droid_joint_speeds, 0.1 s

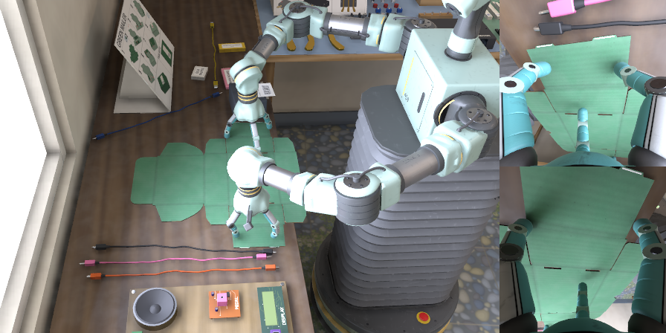R joints 89 28 -102 85 -112 95 46, 532 -139 823, -10 4 -99, -94 32 11, 142, tips 0 -82 146, 71 41 146, -71 41 147. L joints 89 35 -101 79 -111 98 34, 545 223 825, -14 -6 -99, 92 36 -15, 98, tips 0 56 146, 50 -29 147, -50 -29 147. Torso joints 305. Base. Camera 655 1112 1892, -7 -72 -69, -100 7 3

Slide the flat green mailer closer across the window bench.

[0.00, 0.01, 0.00, 0.02, -0.01, 0.00, 0.02, 0.00, 0.000, -0.001, 0.012, 0.000, 0.000, 0.000, 0.000, 0.000, 0.000, 0.00, 0.01, 0.00, 0.02, 0.00, 0.00, 0.01, 0.33, 0.000, 0.000, 0.000, 0.000, 0.000, 0.000, 0.000, 0.000, 0.000, 0.000, -0.045, 0.002, 0.00]
